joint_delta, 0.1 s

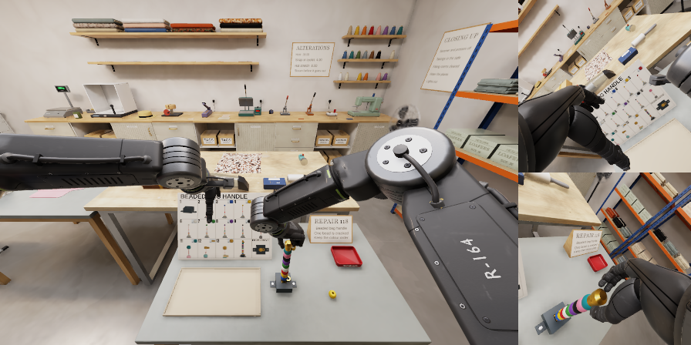R joints 115 7 -135 98 92 -79 150, 508 -106 253, 0 0 -100, 38 -93 0, 32, tips 12 18 105, 20 62 105, 6 62 105, -8 34 55, -18 33 50. L joints 127 40 -114 118 78 -69 80, 502 113 424, 0 0 -100, -100 0 0, 81, tips 13 10 103, 18 -89 104, 3 -90 105, -11 -90 102, -24 -88 86. Torso joints 821. Base. Camera 145 -1 735, 86 -2 -51, -2 -100 0

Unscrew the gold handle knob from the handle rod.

R500501499503494504495490t500506500i500495500m500492500l500500500 B500500500
